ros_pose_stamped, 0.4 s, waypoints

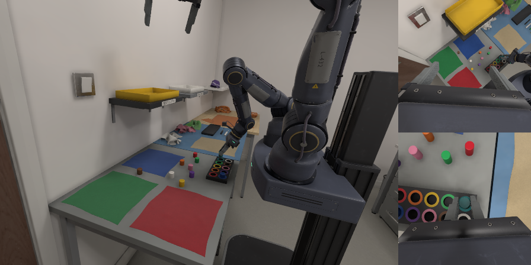R 347 -188 62, 49 9 -87, 20 -98 1, 24. L 476 245 606, 40 -41 -82, -70 -71 0, 110. Base. Camera 201 780 480, 27 -91 -31, -95 -31 8
right_pose: {position: {x: 0.3467, y: -0.1876, z: 0.0615}, orientation: {x: -0.961, y: -0.098, z: -0.257, w: 0.023}}
right_gripper: {position: 0.0236}
left_pose: {position: {x: 0.4765, y: 0.2448, z: 0.6055}, orientation: {x: 0.882, y: -0.363, z: 0.277, w: 0.116}}
left_gripper: {position: 0.1100}
base: {forward: 0.0000, left: 0.0000, turn_left: 0.000}

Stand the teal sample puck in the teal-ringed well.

right_pose: {position: {x: 0.3454, y: -0.1889, z: 0.0574}, orientation: {x: -0.939, y: -0.225, z: -0.252, w: 0.061}}
right_gripper: {position: 0.0187}
left_pose: {position: {x: 0.4767, y: 0.2448, z: 0.6054}, orientation: {x: 0.882, y: -0.363, z: 0.277, w: 0.115}}
